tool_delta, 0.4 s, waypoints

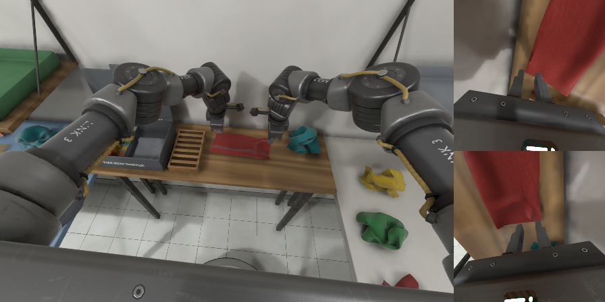R 179 625 511, 1 99 12, 10 -12 99, 25. L -31 629 571, 3 97 24, -8 24 -97, 23. Base. Head 6 54. Camera 680, 0 81 58, 100 0 0

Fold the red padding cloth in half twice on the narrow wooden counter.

R492487465493500500500 L503509464504500492500 B500500500
